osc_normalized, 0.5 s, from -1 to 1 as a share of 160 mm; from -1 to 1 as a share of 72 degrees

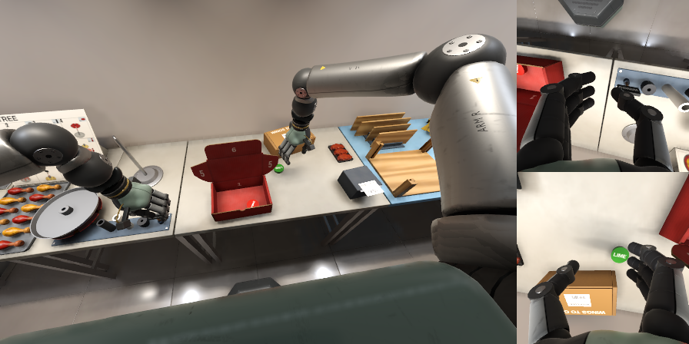R 613 -242 135, 1 -4 -100, -29 96 -4, 74, tips 0 -46 145, 23 45 147, 0 45 147, -23 45 147. L 414 273 150, 0 -16 -99, -3 99 -16, 24, tips 0 22 145, 23 -20 147, 0 -20 147, -23 -20 147. Base. Head -9 52. Camera 131 -11 666, 61 -9 -79, -15 -99 0

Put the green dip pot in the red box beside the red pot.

[0.134, 0.288, -0.341, 0.033, 0.007, 0.056, -0.18, 0.000, 0.000, 0.000, 0.000, 0.000, 0.000, 0.000, 0.000, 0.000, 0.000, 0.000, 0.000, -0.003, 0.005, 0.000, 0.000, 0.000, 0.000, 0.62, 0.000, 0.000, 0.000, 0.000, 0.000, 0.000, 0.000, 0.000, 0.000, 0.000, 0.000, 0.000, 0.000, 0.000, 0.000, 0.000, 0.000]
